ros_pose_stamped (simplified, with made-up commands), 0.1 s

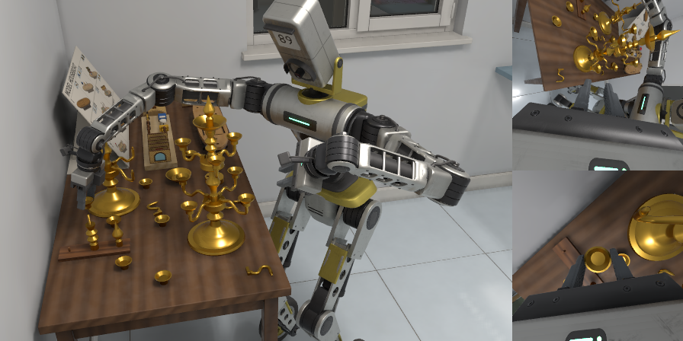R 586 -414 902, 13 -21 -97, -88 -48 -1, 45. L 409 185 1136, -12 -79 -61, -66 -39 64, 24. Base. Camera 1222 833 1743, -65 -58 -50, -67 75 -1
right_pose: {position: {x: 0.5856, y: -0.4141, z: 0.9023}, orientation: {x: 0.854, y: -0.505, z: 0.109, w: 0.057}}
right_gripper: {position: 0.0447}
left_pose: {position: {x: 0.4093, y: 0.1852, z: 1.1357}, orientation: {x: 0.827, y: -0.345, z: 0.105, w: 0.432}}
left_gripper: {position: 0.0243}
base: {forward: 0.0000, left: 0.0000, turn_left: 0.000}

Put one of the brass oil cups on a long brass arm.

right_pose: {position: {x: 0.5834, y: -0.4245, z: 0.9523}, orientation: {x: 0.817, y: -0.565, z: 0.100, w: 0.053}}
right_gripper: {position: 0.0347}
left_pose: {position: {x: 0.4092, y: 0.1849, z: 1.1357}, orientation: {x: 0.827, y: -0.344, z: 0.105, w: 0.431}}
base: {forward: -0.0001, left: 0.0000, turn_left: 0.000}
